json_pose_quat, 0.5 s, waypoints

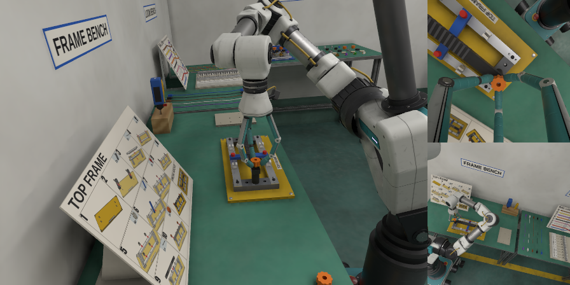R 419 -44 87, 0 0 -100, -29 96 0, 21, tips 0 -17 199, 15 8 199, -15 8 199. Base. Camera 447 649 510, 11 -88 -46, -99 -8 -7
{"arm": {"position": [0.419, -0.044, 0.087], "rotation": [0.001, 0.147, -0.989, 0.001], "gripper": 0.021, "thumb": [0.000, -0.017, 0.199], "index": [0.015, 0.008, 0.199], "middle": [-0.015, 0.008, 0.199]}, "base": [0.000, 0.000, 0.000]}

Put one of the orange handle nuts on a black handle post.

{"arm": {"position": [0.420, -0.044, 0.088], "rotation": [0.001, 0.141, -0.990, 0.000], "gripper": 0.037, "thumb": [0.000, -0.026, 0.199], "index": [0.022, 0.012, 0.199], "middle": [-0.022, 0.013, 0.199]}}
